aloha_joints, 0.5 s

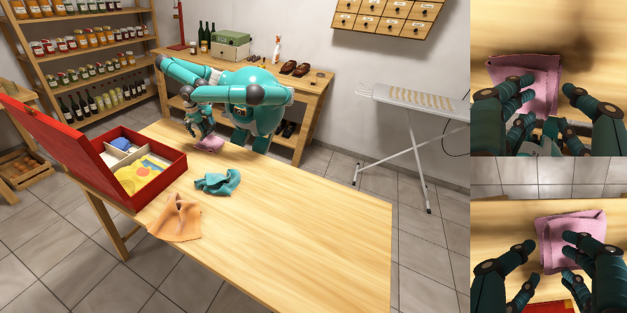R joints 138 63 -89 121 106 -74 -7, 427 -65 63, 6 10 -99, -5 99 10, 36, tips 0 -27 146, 12 26 147, -12 26 147. L joints 140 27 -92 73 -64 91 -15, 498 -61 62, -8 12 -99, 5 -99 -12, 37, tips 0 27 146, 12 -27 146, -12 -26 147. Torso joints 330. Base. Camera 1244 566 714, -68 -37 -63, -51 86 5
[2.444, 0.476, -1.609, 1.273, -1.125, 1.583, -0.258, 0.29, 0.000, 0.027, 0.146, 0.012, -0.027, 0.146, -0.012, -0.026, 0.147, 2.406, 1.103, -1.552, 2.118, 1.855, -1.299, -0.121, 0.28, 0.000, -0.027, 0.146, 0.012, 0.026, 0.147, -0.012, 0.026, 0.147, 0.330, 0.000, 0.000, 0.000]

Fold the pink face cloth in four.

[2.446, 0.496, -1.602, 1.288, -1.124, 1.577, -0.261, 0.29, 0.000, 0.027, 0.146, 0.012, -0.026, 0.146, -0.012, -0.027, 0.146, 2.435, 1.089, -1.568, 2.107, 1.872, -1.304, -0.121, 0.28, 0.000, -0.027, 0.146, 0.012, 0.026, 0.147, -0.012, 0.026, 0.147, 0.330, 0.000, 0.000, 0.000]
